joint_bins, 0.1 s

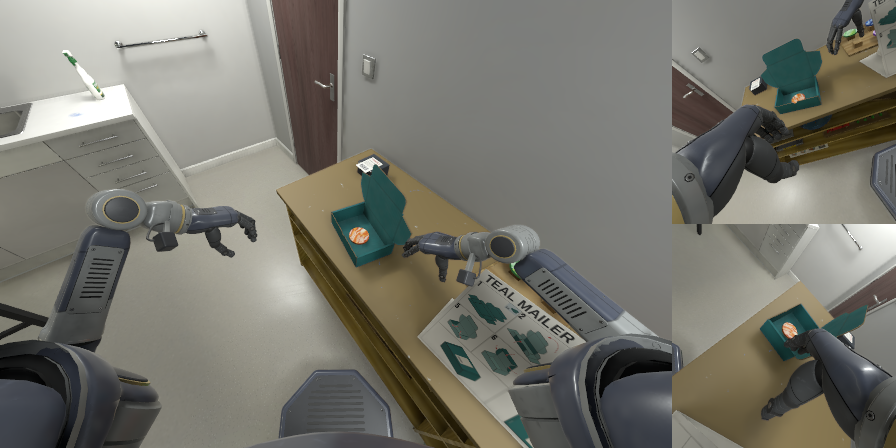R joints 86 63 -99 108 76 -57 -26, 416 -251 994, 0 -1 -100, 70 71 -1, 96, tips 15 -12 123, 21 104 125, 4 107 125, -13 107 122, -28 105 102. L joints 76 51 -66 107 83 -86 -23, 421 232 1096, -6 -18 -98, -70 71 -9, 45, tips 15 -17 125, 21 -77 125, 4 -77 125, -12 -77 122, -28 -80 109. Torso joints 705. Base. Head -1 51. Camera 109 -1 1561, 63 -1 -78, -1 -100 0

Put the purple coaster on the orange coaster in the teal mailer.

124 131 137 108 148 116 96 255 128 128 128 128 128 128 128 128 128 128 128 128 128 128 128 128 128 128 128 128 128 128 119 128 128 128 128 128 128 128 128 128 128 128 128 128 128 128 128 128 128 128 128 128
